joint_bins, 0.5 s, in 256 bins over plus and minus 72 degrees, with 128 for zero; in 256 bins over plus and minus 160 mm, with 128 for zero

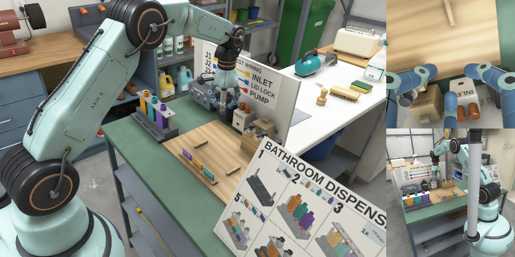R joints 4 38 71 0 67 -34, 604 -43 165, -1 0 -100, 87 49 0, 39, tips 0 -28 147, 24 14 147, -24 14 147. Torso joints 319. Base. Camera -121 -491 679, 63 51 -59, 63 -78 1

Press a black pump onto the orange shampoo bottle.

143 140 109 129 136 99 71 128 128 128 128 128 128 128 128 128 128 128 128 128
